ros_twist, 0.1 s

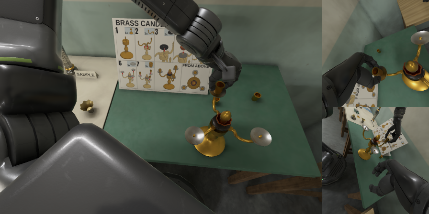R 353 -257 223, 0 0 -100, 21 98 0, 34, tips 14 23 124, 24 71 125, 7 71 125, -10 40 66, -21 39 59. L 427 82 215, -1 1 -100, -82 57 1, 24, tips 14 -28 124, 23 -68 125, 6 -66 124, -10 -42 56, -22 -42 51. Base. Head 35 57. Camera 68 39 610, 41 32 -85, 58 -82 -2

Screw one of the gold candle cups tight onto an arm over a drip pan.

right_twist: {linear: {x: 0.000, y: 0.000, z: 0.000}, angular: {x: 0.00, y: 0.00, z: 0.00}}
right_gripper: {position: 0.034}
right_thumb: {thumb_x: 0.000, thumb_y: 0.000, thumb_z: 0.000}
right_index: {index_x: 0.000, index_y: 0.000, index_z: 0.000}
right_middle: {middle_x: 0.000, middle_y: 0.000, middle_z: 0.000}
right_ring: {ring_x: 0.000, ring_y: 0.000, ring_z: 0.000}
right_little: {little_x: 0.000, little_y: 0.000, little_z: 0.000}
left_twist: {linear: {x: -0.012, y: 0.005, z: -0.006}, angular: {x: 0.05, y: -0.07, z: 1.78}}
left_gripper: {position: 0.023}
left_thumb: {thumb_x: 0.000, thumb_y: 0.000, thumb_z: 0.000}
left_index: {index_x: 0.000, index_y: 0.000, index_z: 0.000}
left_middle: {middle_x: 0.000, middle_y: 0.000, middle_z: 0.000}
left_ring: {ring_x: 0.000, ring_y: 0.000, ring_z: 0.000}
left_little: {little_x: 0.000, little_y: 0.000, little_z: 0.000}
cmd_vel: {linear: {x: 0.000, y: 0.000}, angular: {z: 0.00}}
head: {pan: 0.00, tilt: 0.00}
